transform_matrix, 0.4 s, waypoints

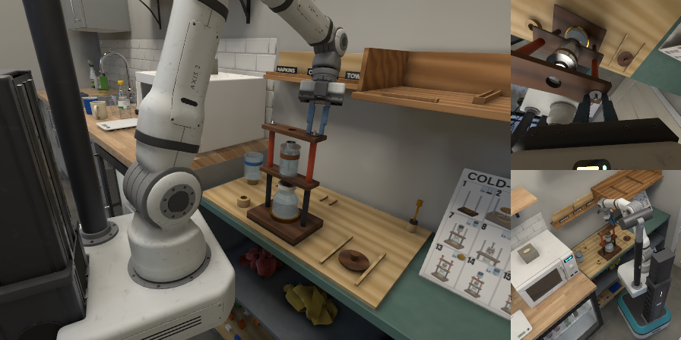R 461 68 340, -28 -25 -93, 69 -72 -1, 21. Base. Camera -2 -472 520, 43 81 -40, 89 -46 4
matrix: 0.666 0.692 -0.277 0.461 0.645 -0.722 -0.251 0.068 -0.374 -0.012 -0.927 0.340; gripper: 0.021
base: 0.000 0.000 0.000

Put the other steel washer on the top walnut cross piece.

matrix: 0.666 0.692 -0.277 0.461 0.645 -0.722 -0.251 0.068 -0.373 -0.012 -0.928 0.340; gripper: 0.035
